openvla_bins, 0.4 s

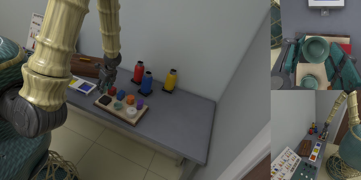R -180 -16 1004, -31 59 74, 69 -40 60, 49. Base. Camera 765, 10 -77 -63

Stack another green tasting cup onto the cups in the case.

172 154 105 133 95 101 87 128 128 128
